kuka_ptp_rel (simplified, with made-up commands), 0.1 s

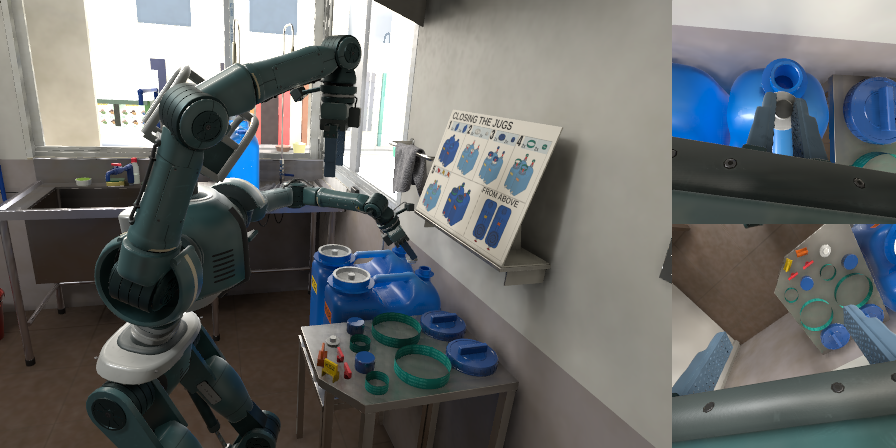R joints 162 2 -127 62 -16 108 -134, 352 -24 1316, 0 0 -100, 0 100 0, 110. L joints 74 75 -72 100 -120 63 43, 556 452 954, 61 16 -78, 23 -97 -1, 16. Torso joints 345. Base. Camera 467 -880 1482, -12 94 -32, 99 14 6

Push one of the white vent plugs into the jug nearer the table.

L: PTP_REL {A1 0.03, A2 -1.09, A3 0.02, A4 -1.60, A5 -0.04, A6 -0.18, A7 -0.62}
L: GRIP(7.5)
